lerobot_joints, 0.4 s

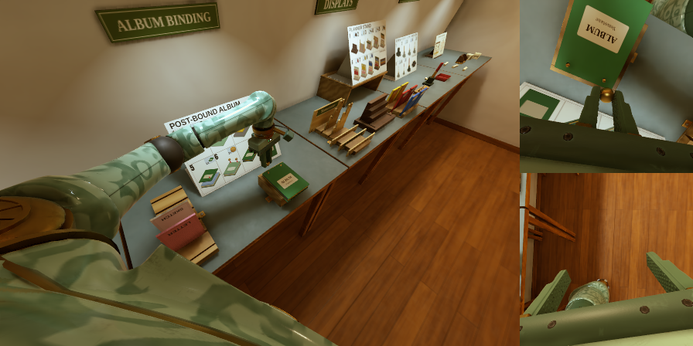R joints 53 120 -22 132 -100 93 11, 305 -433 421, 42 -10 -90, -21 -98 1, 110. L joints 62 30 -53 79 107 -122 154, 531 207 137, -2 -11 -99, -96 27 -1, 19. Torso joints 416. Base. Head 26 49. Camera 112 34 590, 59 28 -75, 43 -90 0
{"right_j1.pos": 52.5, "right_j2.pos": 119.8, "right_j3.pos": -22.0, "right_j4.pos": 132.2, "right_j5.pos": -99.5, "right_j6.pos": 93.1, "right_j7.pos": 11.2, "right_grip.pos": 100, "left_j1.pos": 61.5, "left_j2.pos": 30.4, "left_j3.pos": -53.2, "left_j4.pos": 79.3, "left_j5.pos": 106.9, "left_j6.pos": -122.2, "left_j7.pos": 154.1, "left_grip.pos": 17, "t1.pos": 416.0, "forward.pos": 0.0, "left.pos": 0.0, "turn_left.pos": 0.0, "pan.pos": 25.5, "tilt.pos": 48.7}

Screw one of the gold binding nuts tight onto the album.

{"right_j1.pos": 52.5, "right_j2.pos": 119.8, "right_j3.pos": -21.9, "right_j4.pos": 132.2, "right_j5.pos": -99.4, "right_j6.pos": 93.2, "right_j7.pos": 11.2, "right_grip.pos": 100, "left_j1.pos": 70.0, "left_j2.pos": 14.8, "left_j3.pos": -54.9, "left_j4.pos": 53.2, "left_j5.pos": 96.1, "left_j6.pos": -118.8, "left_j7.pos": 141.3, "left_grip.pos": 8, "t1.pos": 415.8, "forward.pos": 0.1, "left.pos": 0.0, "turn_left.pos": 0.0, "pan.pos": 25.5, "tilt.pos": 48.7}
